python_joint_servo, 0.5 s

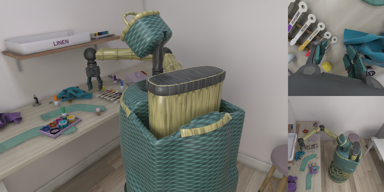R joints 105 18 88 89 105 93 -73, 748 90 61, -1 0 -100, 59 81 0, 60. Torso joints 377. Base. Camera -613 392 597, 81 -40 -42, -46 -89 -4
arm.servo_j([1.834, 0.319, 1.542, 1.551, 1.826, 1.632, -1.277])
arm.gripper.move(0.060)
torso.move(0.377)
base.move(0.000, 0.000, 0.000)

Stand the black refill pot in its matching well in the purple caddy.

arm.servo_j([1.815, 0.310, 1.512, 1.324, 1.787, 1.648, -1.553])
